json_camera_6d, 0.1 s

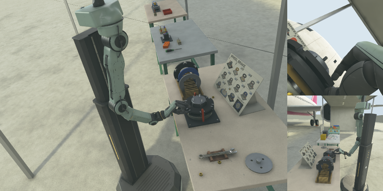R 312 96 1634, 98 19 -3, 16 -92 -36, 11, tips 22 35 149, 21 75 150, 8 54 79, -13 50 71. Base. Camera 1156, -19 -81 -56
{"arm": {"position": [0.312, 0.096, 1.634], "rotation": [0.096, -0.350, 0.932, 0.162, -0.918, -0.361], "gripper": 0.011, "thumb": [0.022, 0.035, 0.149], "index": [0.021, 0.075, 0.150], "middle": [0.008, 0.054, 0.079], "ring": [-0.013, 0.050, 0.071]}, "base": [0.000, 0.000, 0.000]}

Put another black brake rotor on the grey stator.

{"arm": {"position": [0.304, 0.100, 1.629], "rotation": [0.100, -0.350, 0.931, 0.162, -0.918, -0.363], "gripper": 0.014, "thumb": [0.018, 0.032, 0.149], "index": [0.021, 0.078, 0.150], "middle": [0.008, 0.051, 0.086], "ring": [-0.013, 0.049, 0.078]}, "base": [0.000, 0.000, 0.000]}
